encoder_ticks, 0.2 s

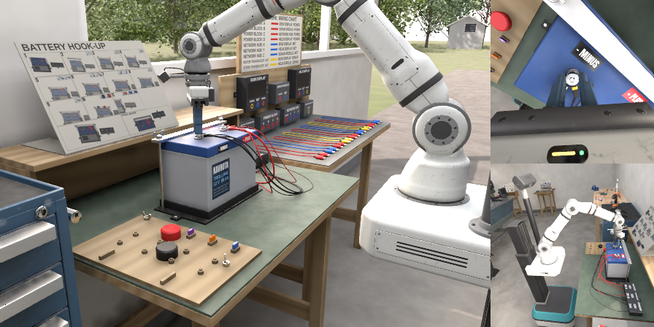R joints -10 36 83 0 61 -35, 661 103 234, 1 0 -100, 70 -71 0, 19. Torso joints 467. Base. Camera -48 1008 487, 50 -82 -30, -85 -52 1
1938,2455,2987,2051,2746,1648,19,467,0,0,2048

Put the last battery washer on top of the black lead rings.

1938,2458,2990,2051,2739,1648,16,467,0,0,2048
